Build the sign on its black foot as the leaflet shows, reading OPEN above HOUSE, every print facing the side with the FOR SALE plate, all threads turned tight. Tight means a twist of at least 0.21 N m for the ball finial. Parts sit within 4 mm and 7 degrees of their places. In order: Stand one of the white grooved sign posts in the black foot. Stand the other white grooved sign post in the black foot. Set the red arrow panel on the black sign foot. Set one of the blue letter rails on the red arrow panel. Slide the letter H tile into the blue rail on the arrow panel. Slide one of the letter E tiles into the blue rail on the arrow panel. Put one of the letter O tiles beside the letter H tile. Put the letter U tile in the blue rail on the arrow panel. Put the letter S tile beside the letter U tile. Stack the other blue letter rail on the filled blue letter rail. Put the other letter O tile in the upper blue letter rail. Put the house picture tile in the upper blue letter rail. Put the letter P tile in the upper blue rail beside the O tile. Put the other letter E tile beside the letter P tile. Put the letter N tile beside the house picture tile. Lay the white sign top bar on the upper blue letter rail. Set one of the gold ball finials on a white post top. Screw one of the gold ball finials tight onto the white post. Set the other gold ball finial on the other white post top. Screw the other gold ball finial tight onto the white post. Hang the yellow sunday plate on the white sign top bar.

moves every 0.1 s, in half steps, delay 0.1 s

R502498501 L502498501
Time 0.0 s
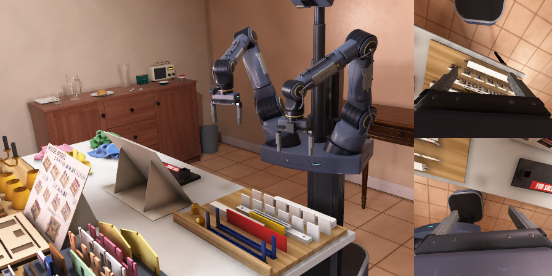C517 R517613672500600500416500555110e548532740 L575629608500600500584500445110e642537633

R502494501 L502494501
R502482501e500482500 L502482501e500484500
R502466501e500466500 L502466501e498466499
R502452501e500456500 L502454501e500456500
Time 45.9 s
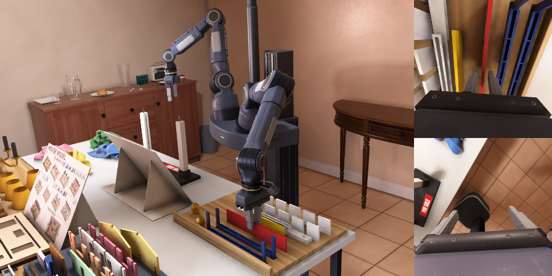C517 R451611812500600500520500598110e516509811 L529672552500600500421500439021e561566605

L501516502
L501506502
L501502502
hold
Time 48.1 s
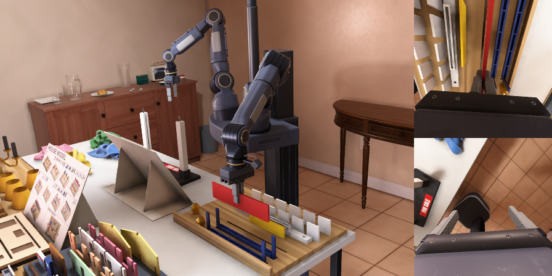C517 R451611812500600500520500598110e516509811 L515651568500600500421500438005e557544615

L432458578
L432458578500498500500
L434458579
L435460580
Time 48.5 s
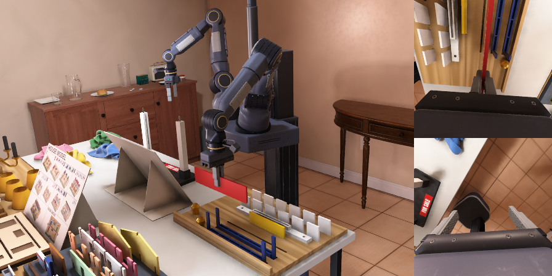C517 R451611812500600500520500598110e516509811 L500642585500600500422500438005e550535621

L434458581
L436458582
L440458585
L444458587501498502500e479482519
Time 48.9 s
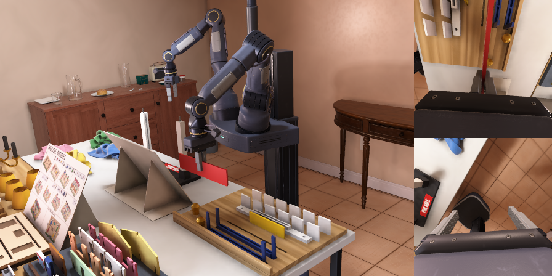C517 R451611812500600500520500598110e516509811 L485633603500600500422500438005e545529627

L445458586
L448458587
L449458589502500499500
L453458591502498499500
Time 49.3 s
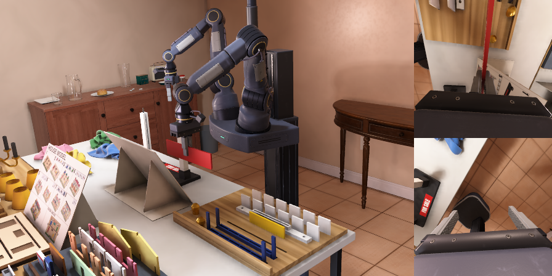C517 R451611812500600500520500598110e516509811 L473624622500600500422500437005e539526631

L457458594500498500500
L459458594
L460458596
L463458597
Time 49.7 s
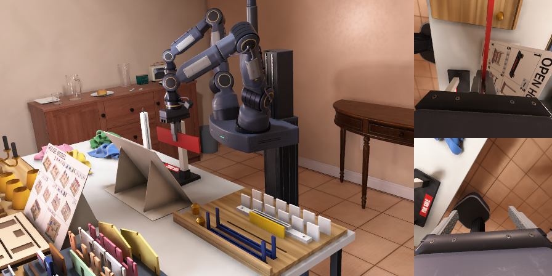C517 R451611813500600500520500598110e516509811 L463615642500600500423500436005e533523636

L467460595500498500500e466498517
L468458598
L473460598
L474460600
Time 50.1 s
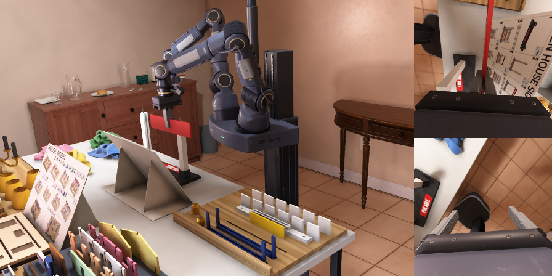C517 R451611813500600500520500598110e516509811 L456607663500600500424500435005e525522641

L477460601503498501500
L475458602
L477458601
L476462599
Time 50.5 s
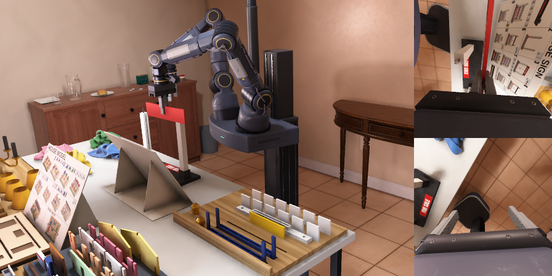C517 R451611813500600500520500598110e516509811 L450598685500600500424500435005e516522649

L475462602e445510545
L478470595e446512547
L480482587e452512548
L485506571
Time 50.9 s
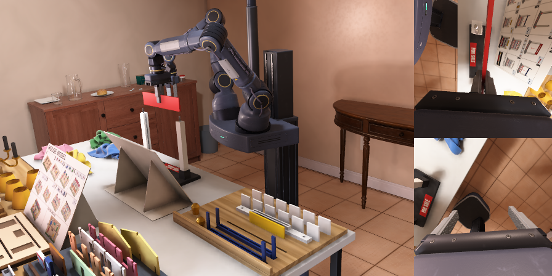C517 R451611813500600500520500598110e516509811 L445591706500600500424500435005e505524659

L490528547500498500500e471508535
L497534523e485502522
L501526506501500502500e496500509
L503514498
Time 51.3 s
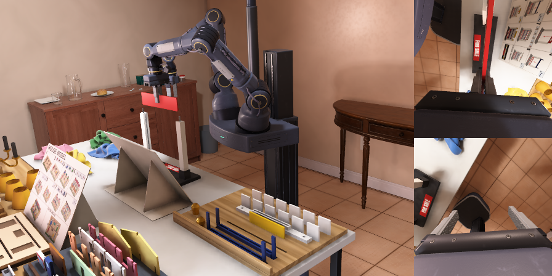C517 R451611813500600500520500598110e516509811 L442596715501600500425500434005e501525664

hold
hold
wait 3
L503498498
L504500495
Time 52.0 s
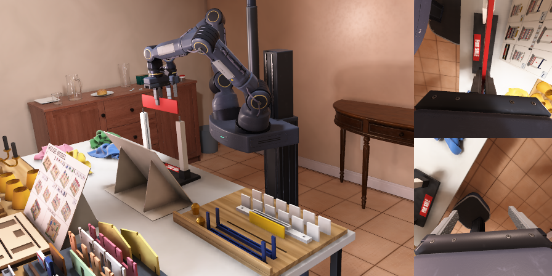C517 R451611813500600500520500598110e516509811 L442597715500600500425500434005e501525664

hold
L502498499
hold
hold
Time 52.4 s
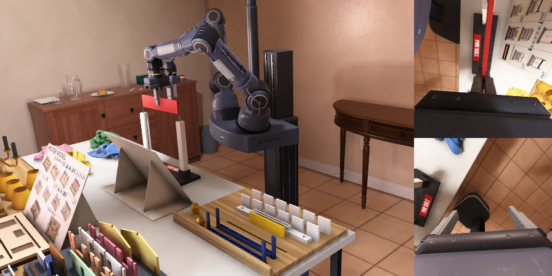C517 R451611813500600500520500598110e516509811 L442598715500600500425500434005e501525664

L503502498
L503506498
L502508499
L503508501
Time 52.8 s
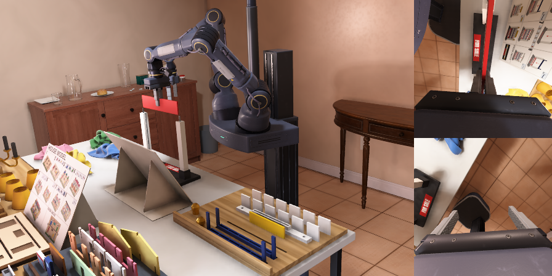C517 R451611813500600500520500598110e516509811 L442599715500600500425500434005e500525664

L503508501
L503508498
L503508498
L502508499
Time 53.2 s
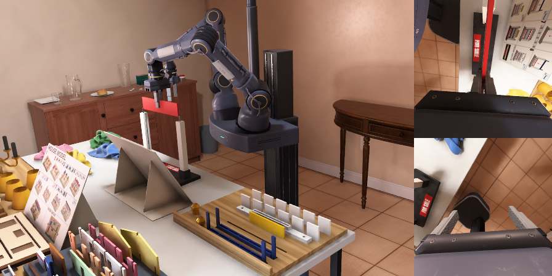C517 R451611813500600500520500598110e516509811 L443601715500600500425500434005e500526664

L502510499e499498507
L503510498
L504508500
L502508499
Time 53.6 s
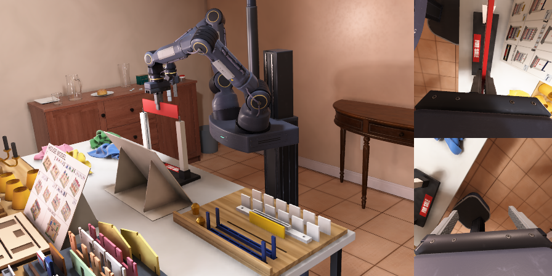C517 R451611813500600500520500598110e516509811 L443603715500600500425500434005e500525665

L501508497
L502508499
L503508498
L503508498
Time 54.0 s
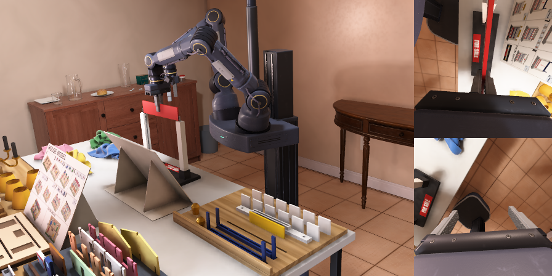C517 R451611813500600500520500598110e516509811 L442606715500600500425500434005e499526665

L503508498
L503508501
L503504501e499496507
L502502499
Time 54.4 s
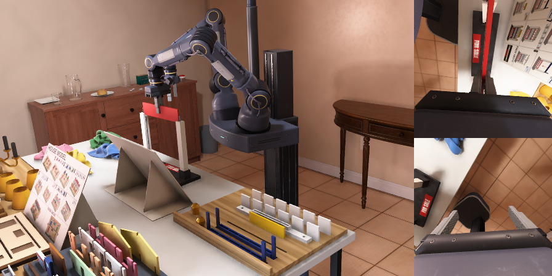C517 R451611813500600500520500598110e516509811 L442608715500600500425500434005e499526665

L503500498
hold
hold
hold
L502508499
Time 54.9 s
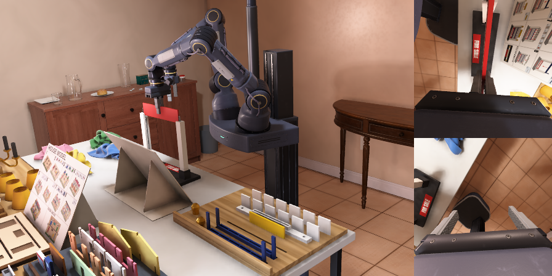C517 R451611813500600500520500598110e516509811 L443608715500600500425500434005e499526665

L502520499
L502540499e490506510
L502556499e487506517
L503566501e483510519
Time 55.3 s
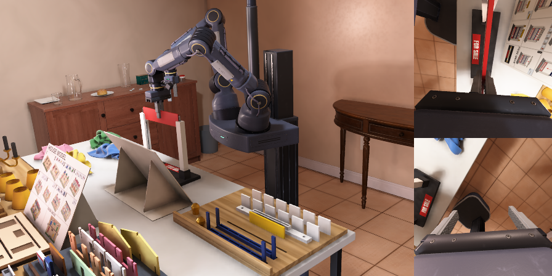C517 R451611813500600500520500598110e516509811 L442616715500600500425500434005e497527667

L503574498e479514519
L503576498e477518520
L502576499e474520524
L502574499e473522525
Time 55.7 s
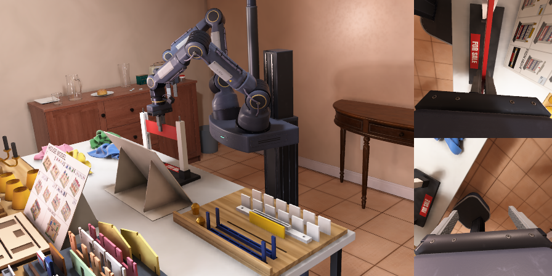C517 R451611813500600500520500598110e516509811 L442633715500600500425500434005e492531672

L502574499e473524525
L502574499e473528525
L503572498e473532525
L503570498e473532525
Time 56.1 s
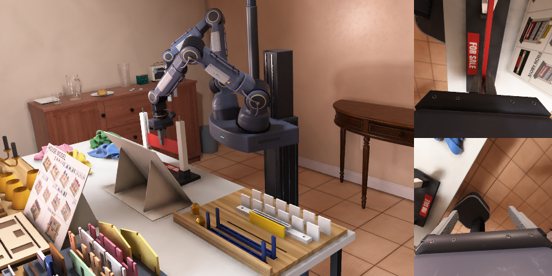C517 R451611813500600500520500598110e516509811 L442650715500600500425500434005e486537678

L502560499
L502544499
L502530499
L502518499
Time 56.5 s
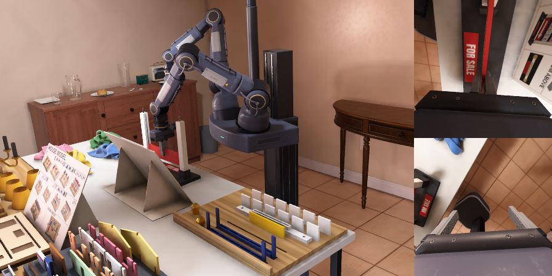C517 R451611813500600500520500598110e516509811 L442660715500600500425500434005e481543681

L502512499
L502506499
hold
hold
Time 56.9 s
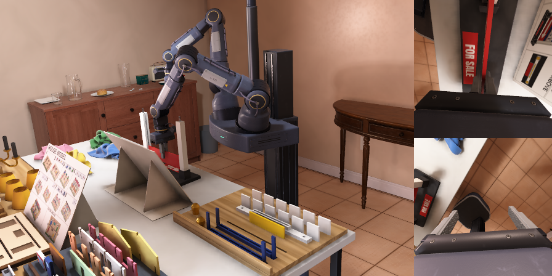C517 R451611813500600500520500598110e516509811 L442662715500600500425500434005e480544681

L502500499498500501517
hold
L503500498500500500500
hold
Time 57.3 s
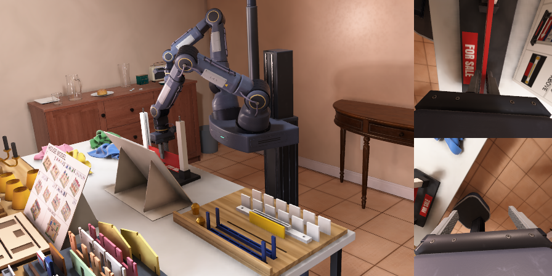C517 R451611813500600500520500598110e516509811 L442662715500600500425500434022e480544681

L503496501
L503488501
L502476499
L502454499
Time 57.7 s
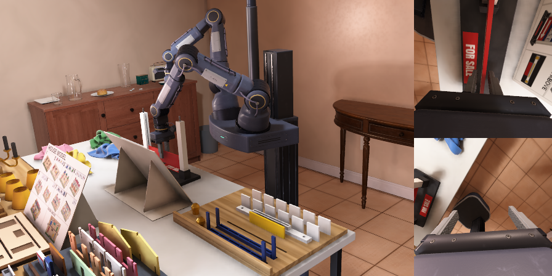C517 R451611813500600500520500598110e516509811 L442660715500600500425500434022e481542681

L502432499
L504412495
L504400491
L504394479
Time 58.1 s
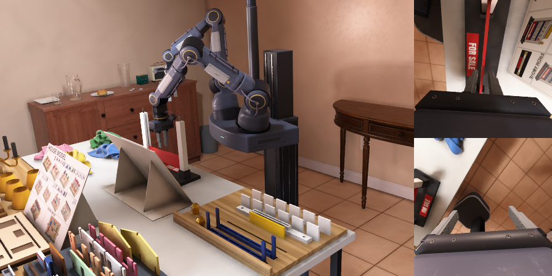C517 R451611813500600500520500598110e516509811 L442642714499600500425500434022e489533677

L505396468
L506408446
L507428427500502500500
L509458407
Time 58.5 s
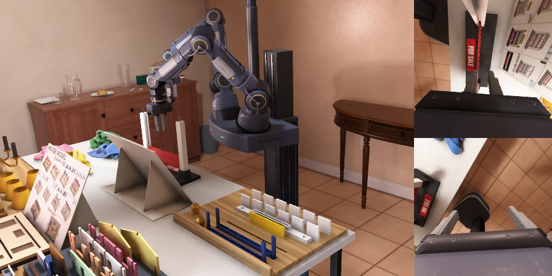C517 R451611813500600500520500598110e516509811 L443623703499600500424500435022e501524668

L511486397500502500506
L516508394
L522518393
L529520396
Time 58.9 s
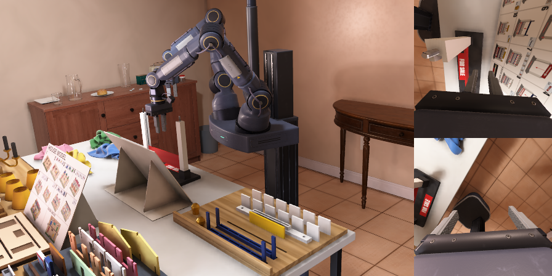C517 R451611813500600500520500598110e516509811 L446623681499600500424500435028e508522656

L535522400
L541524398
L543522402499502498500
L546522403
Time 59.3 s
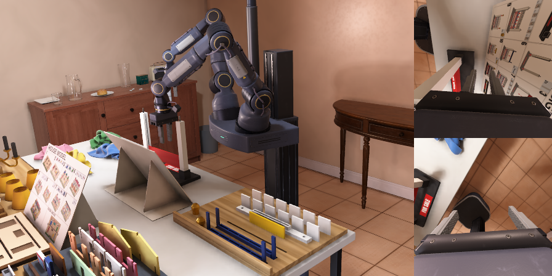C517 R451611813500600500520500598110e516509811 L454628659500600500423500436028e516522648

L547522404
L548524406
L551524404498502501500
L551524407
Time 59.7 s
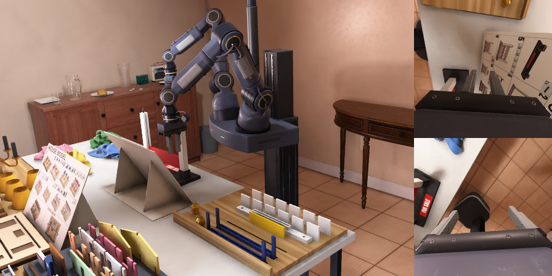C517 R451611813500600500520500598110e516509811 L464634638500600500423500437028e523523640

L553524408
L554522409500500500500
L555522407
L554524409
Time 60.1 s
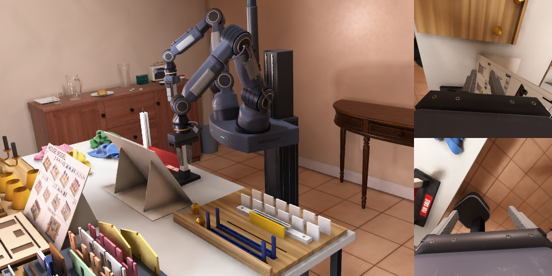C517 R451611813500600500520500598110e516509811 L476639617500600500422500437028e530526634

L554524412500502500500
L556524408
L557524410e533530461
L559524409e535534460
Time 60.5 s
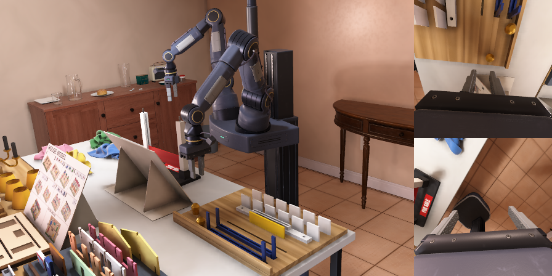C517 R451611812500600500520500598110e516509811 L487645598500600501422500438028e536531626

L557522410e538538458
L555524411497502499500e535540460
L556524408e536546461
L556524408e538552462
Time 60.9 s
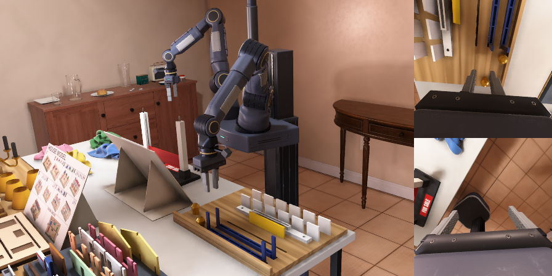C517 R451611812500600500520500598110e516509811 L499650577500600500421500438028e544541617

L555522411
L559524409e530558464
L555528411e531566466
L554534417498502501500
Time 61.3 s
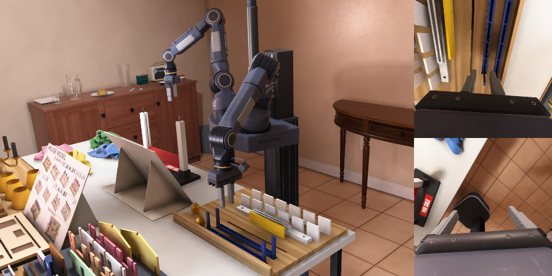C517 R451611812500600500520500598110e516509811 L511656558500600500421500438028e551554609

L550542421
L536548443
L521554465
L510542485
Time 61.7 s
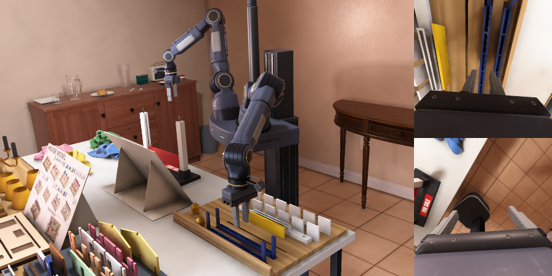C517 R451611812500600500520500598110e516509811 L519667544500600500421500439028e552569604

L503526498
L501512502
hold
L499498503500500500500
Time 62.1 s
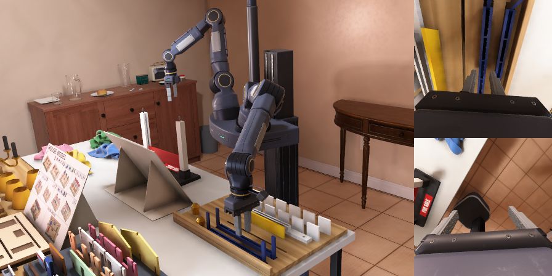C517 R451611812500600500520500598110e516509811 L519671544500600499421500439028e551572604

hold
L501498502
L502504503
L502512503
L502522503
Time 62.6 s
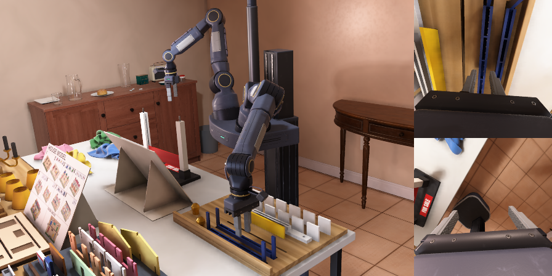C517 R451611812500600500520500598110e516509811 L519672544500600500421500439028e551573603

L502528503
L501526502
L501518502
L501506502
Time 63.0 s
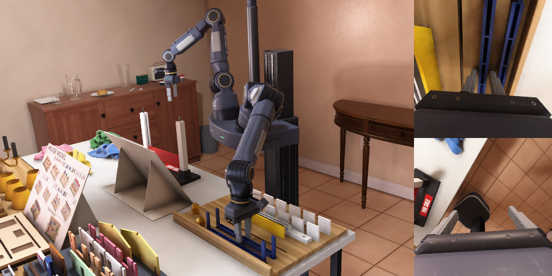C517 R451611812500600500520500598110e516509811 L519678544500600500421500439028e551577603

hold
L501498502
L501498502500500500472
hold
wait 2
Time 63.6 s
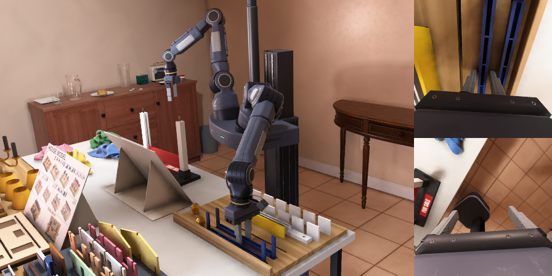C517 R451611812500600500520500598110e516509811 L519678544500600500421500439028e551577603

hold
hold
L501494502
L501484502
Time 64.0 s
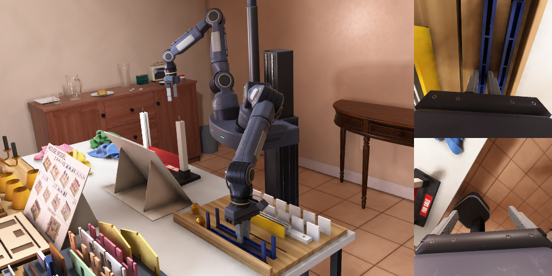C517 R451611812500600500520500598110e516509811 L519678544500600500421500439017e551577603

L501472502
L501460502
L497446511
L490432527
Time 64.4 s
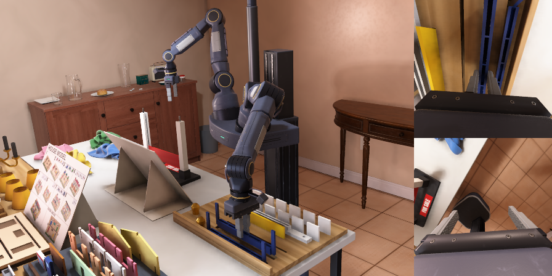C517 R451611812500600500520500598110e516509811 L519670545500600500421500439017e552571604

L479428549
L470434572
L463444588
L460450592502498499500
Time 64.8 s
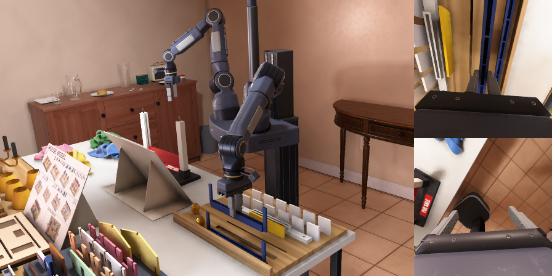C517 R451611812500600500520500598110e516509811 L513657559500600499421499439017e553553610

L458454595
L458458595
L459458597501500502500
L459458597501498502500
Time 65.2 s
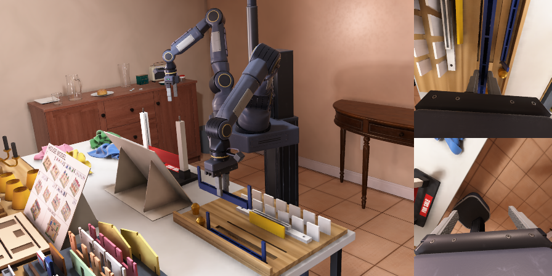C517 R451611812500600500520500598110e516509811 L504647579500600499421500438017e551539618

L459458594
L458458595
L458458595
L458458593
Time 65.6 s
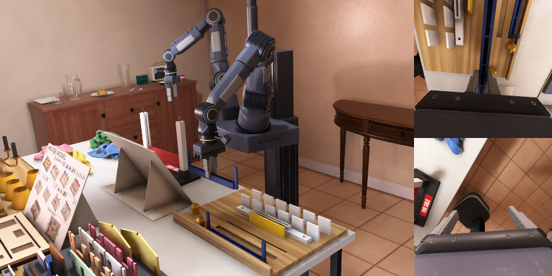C517 R451611812500600500520500598110e516509811 L494639600500600499422500438017e548529626

L459458594500498500500
L458458595
L458458595
L459460594
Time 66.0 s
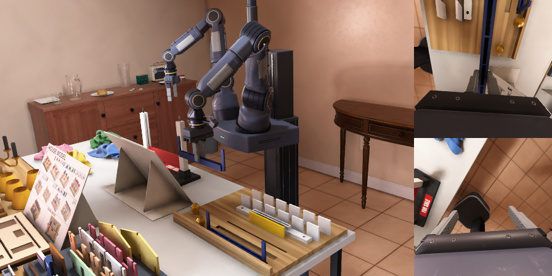C517 R451611812500600500520500598110e516509811 L485630620500600499422499437017e545522634

L459460594503498501500
L458458595
L459458594
L459458594
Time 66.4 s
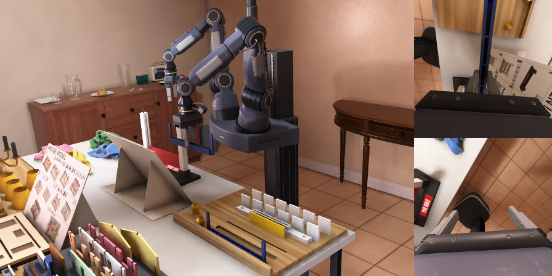C517 R451611812500600500520500598110e516509811 L476621641500600500423500436017e541519639

L459458594
L459460594500498500500
L460460592
L460458592
